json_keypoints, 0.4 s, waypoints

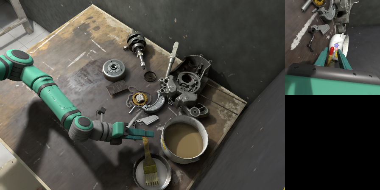R 537 -487 64, 63 -63 -45, 22 -41 88, 42. Camera 234 -655 983, 41 29 -87, 63 -77 4
{"arm": {"points": [461.1, -411.6, 118.1, 530.3, -474.0, 36.4, 544.2, -499.5, 91.0]}}

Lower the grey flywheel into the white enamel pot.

{"arm": {"points": [461.9, -408.7, 119.6, 531.2, -470.9, 37.9, 545.1, -496.4, 92.5]}}
